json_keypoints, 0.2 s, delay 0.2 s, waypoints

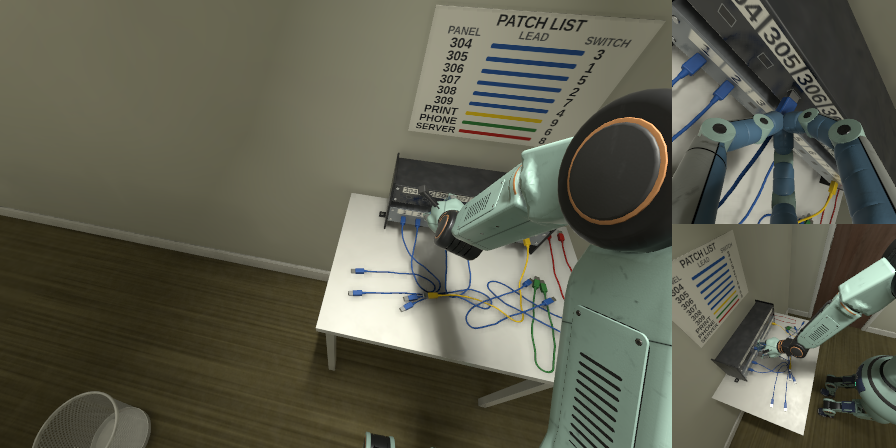R 601 55 174, 79 -6 -61, 18 -93 32, 0, tips 0 -8 144, 6 3 143, -6 3 143. Base. Camera 47 226 758, 61 13 -78, 21 -98 0
{"arm": {"points": [505.9, 61.8, 247.3, 599.1, 64.3, 171.2, 602.7, 45.7, 177.6], "thumb": [0.0, -8.1, 144.2], "index": [5.9, 3.0, 143.5], "middle": [-6.3, 3.1, 143.3]}, "base": [0.0, 0.0, 0.000]}

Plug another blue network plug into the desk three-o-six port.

{"arm": {"points": [526.1, 60.1, 249.9, 619.4, 62.6, 173.9, 623.0, 44.0, 180.3], "thumb": [0.0, -4.1, 142.4], "index": [0.5, 0.4, 140.6], "middle": [-1.0, 0.1, 141.0]}, "base": [0.4, -0.1, -0.001]}
